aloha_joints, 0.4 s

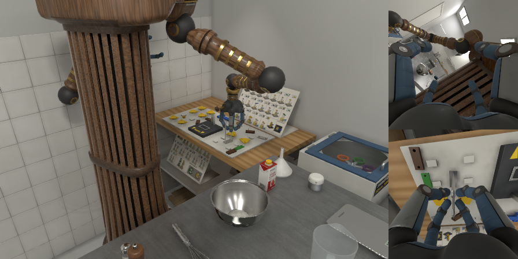R joints 87 68 -126 127 50 -77 32, 408 -354 960, 0 0 -100, 94 33 0, 25, tips 0 -23 178, 22 0 178, 0 21 178, -21 0 178. L joints -49 -36 51 141 136 -82 130, 258 92 1388, -25 -92 30, 38 19 90, 138, tips 0 79 179, 78 0 179, 0 -79 179, -78 0 179. Torso joints 573. Base. Camera -1034 -995 1714, 76 48 -44, 52 -85 -2
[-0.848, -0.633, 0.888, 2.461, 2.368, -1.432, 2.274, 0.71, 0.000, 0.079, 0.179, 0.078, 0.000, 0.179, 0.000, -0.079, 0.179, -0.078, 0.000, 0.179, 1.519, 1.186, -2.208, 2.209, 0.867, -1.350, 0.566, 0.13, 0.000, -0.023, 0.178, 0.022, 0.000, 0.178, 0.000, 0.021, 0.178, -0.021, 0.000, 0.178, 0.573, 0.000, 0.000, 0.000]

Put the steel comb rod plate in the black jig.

[-0.848, -0.633, 0.887, 2.461, 2.368, -1.432, 2.274, 0.71, 0.000, 0.079, 0.179, 0.079, 0.000, 0.179, 0.000, -0.079, 0.179, -0.079, 0.000, 0.179, 1.518, 1.170, -2.227, 2.184, 0.844, -1.332, 0.561, 0.08, 0.000, -0.023, 0.179, 0.022, 0.000, 0.178, 0.000, 0.021, 0.178, -0.021, 0.000, 0.178, 0.573, 0.000, 0.000, 0.000]
